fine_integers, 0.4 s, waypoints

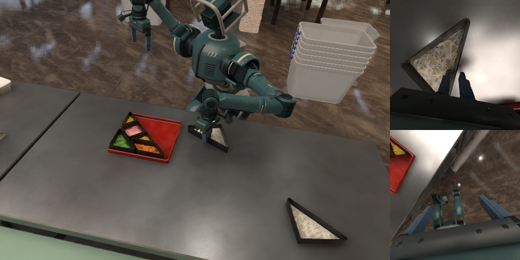R 378 -175 255, 0 0 -100, 0 -100 0, 110. L 394 341 29, -6 -1 -100, 98 21 -6, 19. Base. Camera 1071 940 837, -54 -54 -65, -75 66 7
37770,-17542,25500,-31410,-4,-2,11000,39410,34074,2877,-19472,-24166,707,1943,0,0,0

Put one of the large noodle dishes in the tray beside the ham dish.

37770,-17540,25506,-31412,-4,-4,11000,39420,34073,2895,-19469,-24173,712,227,13,-17,-1
